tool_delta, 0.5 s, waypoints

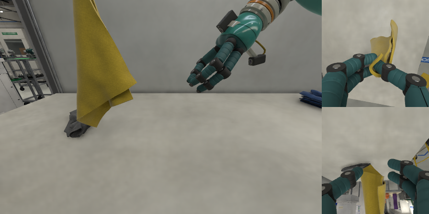R 82 57 274, -64 77 -1, 2 0 -100, 39, tips 0 -29 145, 12 28 147, -12 28 147. L -133 -129 292, 0 99 14, 1 14 -99, 0, tips 0 5 142, 12 -5 144, -12 -7 145. Base. Head 0 25. Camera 1059, 0 42 91, 100 0 0

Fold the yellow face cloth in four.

R500499500500500500499t500500500i500500500m500500500 L501500500500500500500t500478486i500517491m500520489 B517425501
